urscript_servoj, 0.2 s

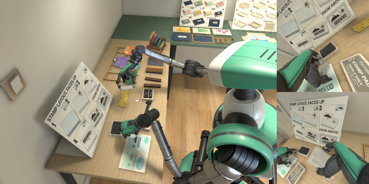R joints 76 26 -35 71 81 -84 24, 634 -86 141, -42 55 -72, 90 37 -24, 56, tips 15 12 124, 23 83 125, 6 83 125, -10 43 56, -22 42 51. L joints 33 12 -24 122 -4 -103 38, 528 130 29, 2 -2 -100, -97 -25 -2, 9, tips 18 -29 107, 18 -63 108, 6 -44 63, -10 -42 57, -21 -41 51. Torso joints 145. Base. Camera 262 630 878, 28 -66 -70, -92 -39 0
servoj([1.3235, 0.4592, -0.6093, 1.2313, 1.4098, -1.4744, 0.4209]) # right
rq_move(107) # right
set_thumb([0.015, 0.012, 0.124]) # right
set_index([0.023, 0.083, 0.125]) # right
set_middle([0.006, 0.083, 0.125]) # right
set_ring([-0.010, 0.043, 0.056]) # right
set_little([-0.022, 0.042, 0.051]) # right
servoj([0.5809, 0.2181, -0.4212, 2.1241, -0.0662, -1.7908, 0.6700]) # left
rq_move(231) # left
set_thumb([0.018, -0.029, 0.107]) # left
set_index([0.018, -0.063, 0.108]) # left
set_middle([0.006, -0.044, 0.063]) # left
set_ring([-0.010, -0.042, 0.057]) # left
set_little([-0.021, -0.041, 0.051]) # left
set_torso([0.145])
set_base([0.000, 0.000, 0.0000])

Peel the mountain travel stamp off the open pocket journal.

servoj([1.3238, 0.4604, -0.6084, 1.2337, 1.4107, -1.4755, 0.4219]) # right
rq_move(146) # right
set_thumb([0.019, 0.050, 0.114]) # right
set_index([0.022, 0.064, 0.122]) # right
set_middle([0.005, 0.064, 0.120]) # right
set_little([-0.021, 0.042, 0.051]) # right
servoj([0.6309, 0.2182, -0.4975, 2.0189, -0.1197, -1.6776, 0.8170]) # left
rq_move(255) # left
set_thumb([0.018, -0.036, 0.104]) # left
set_index([0.019, -0.056, 0.105]) # left
set_middle([0.006, -0.044, 0.062]) # left
set_ring([-0.011, -0.042, 0.057]) # left
